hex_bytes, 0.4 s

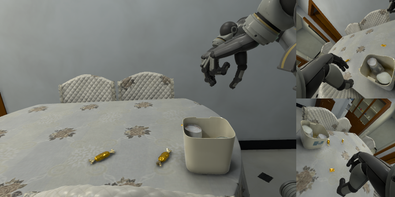R 273 160 822, 0 100 0, -95 0 -31, 22, tips 13 15 91, 14 63 91, 5 37 62, -9 34 55, -18 33 50. L 169 107 415, -5 99 10, 81 9 -57, 31, tips 13 -19 104, 19 -63 105, 5 -62 105, -8 -33 55, -18 -33 50. Camera 413, -2 31 95, 100 6 0

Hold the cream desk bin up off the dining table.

7BB97EA6E7E97FD594C497FF8078088047F38058007F67F98017FF80E7FC80D7FD8417C99B187D872B5CB637F58CE8378167BF8158007B381E8017F88227ED80680C
